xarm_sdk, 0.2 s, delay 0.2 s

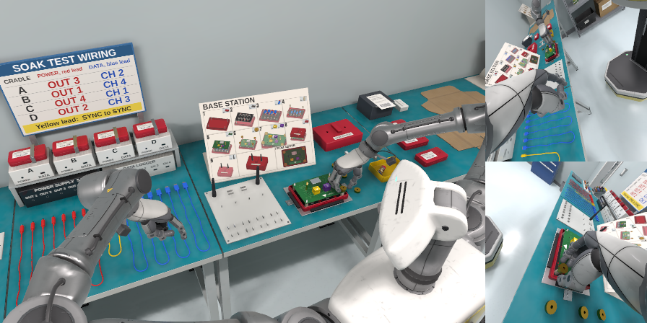R 524 -360 53, 1 0 -100, 40 92 0, 26, tips 15 29 134, 26 72 135, 7 72 135, -11 44 71. L 512 321 231, 0 14 -99, -6 99 14, 0, tips 27 -85 102, 31 -119 131, 6 -44 70, -11 -41 63. Base. Camera -113 455 998, 65 -40 -65, -54 -84 -1
right.set_servo_cartesian([524.1, -360.1, 52.8, -179.9, 0.4, 156.3])
right.set_gripper_position(215)
right.move_thumb(15.1, 29.3, 134.1)
right.move_index(25.5, 71.9, 135.4)
right.move_middle(7.1, 71.7, 135.5)
right.move_ring(-10.7, 43.8, 71.1)
left.set_servo_cartesian([512.2, 321.2, 230.8, 171.7, 0.6, -176.3])
left.set_gripper_position(0)
left.move_thumb(27.2, -85.3, 102.3)
left.move_index(31.2, -118.8, 130.9)
left.move_middle(5.6, -43.6, 70.3)
left.move_ring(-10.6, -41.1, 63.3)
base.move(0.0, 0.0, 0.0)

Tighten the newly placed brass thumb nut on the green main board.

right.set_servo_cartesian([523.9, -359.4, 52.8, -179.9, 0.0, 202.5])
right.set_gripper_position(216)
right.move_thumb(14.9, 29.1, 134.1)
right.move_index(25.4, 71.3, 135.5)
right.move_middle(7.1, 71.9, 135.6)
right.move_ring(-10.7, 43.9, 71.2)
left.set_servo_cartesian([512.3, 320.8, 230.9, 171.7, 0.6, -176.3])
left.move_thumb(27.3, -85.5, 102.6)
left.move_index(31.2, -119.0, 130.9)
left.move_middle(6.3, -43.3, 69.6)
left.move_ring(-10.5, -40.2, 64.1)
base.move(0.0, 0.1, 0.0)
